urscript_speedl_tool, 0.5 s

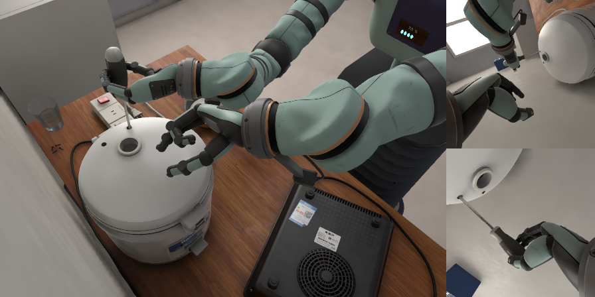R -174 387 447, -75 5 66, -66 -1 -75, 23, tips 13 21 104, 20 57 105, 5 57 105. L -65 351 247, -81 47 -36, 41 0 -91, 15, tips 13 -20 104, 13 -59 105, 5 -37 62. Camera 778, 1 80 59, 100 -1 0

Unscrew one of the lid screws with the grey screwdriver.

speedl(in_tool([0.002, 0.010, 0.000, -0.72, -0.01, -0.09]), a=5) # right
rq_move(228) # right
set_thumb([0.000, 0.000, 0.000]) # right
set_index([0.000, 0.000, 0.000]) # right
set_middle([0.000, 0.000, 0.000]) # right
speedl(in_tool([0.000, 0.000, 0.000, 0.00, 0.00, 0.00]), a=5) # left
rq_move(207) # left
set_thumb([0.000, 0.000, 0.000]) # left
set_index([0.000, 0.000, 0.000]) # left
set_middle([0.000, 0.000, 0.000]) # left
